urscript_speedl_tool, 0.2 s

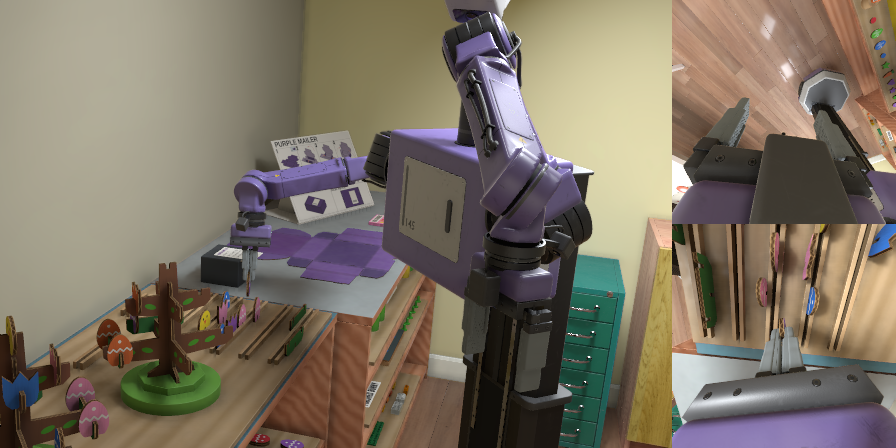R -171 679 1897, 0 98 -18, -100 -1 -2, 5. L 218 411 898, 0 100 0, -44 0 90, 94. Base. Camera 1560, 2 27 96, 100 -6 0

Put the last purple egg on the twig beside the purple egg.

speedl(in_tool([0.244, 0.093, -0.042, 0.03, 0.04, -0.33]), a=5) # right
rq_move(254) # right
speedl(in_tool([0.000, 0.000, 0.000, 0.00, 0.00, 0.00]), a=5) # left
rq_move(0) # left
set_base([0.000, 0.000, 0.00])
